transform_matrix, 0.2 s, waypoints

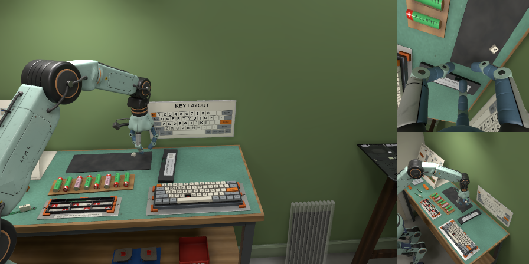R 550 -164 85, -1 0 -100, 100 4 -1, 36, tips 0 -26 146, 22 13 146, -23 13 146. Base. Camera -372 -505 716, 86 11 -50, 14 -99 1
matrix: -0.036 0.999 -0.012 0.550 0.999 0.036 0.002 -0.164 0.002 -0.012 -1.000 0.085; gripper: 0.036; thumb: 0.000 -0.026 0.146; index: 0.022 0.013 0.146; middle: -0.023 0.013 0.146
base: 0.000 0.000 0.000

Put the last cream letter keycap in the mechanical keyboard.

matrix: -0.515 0.857 -0.012 0.594 0.857 0.515 0.002 -0.118 0.008 -0.010 -1.000 0.065; gripper: 0.037; middle: -0.023 0.014 0.146
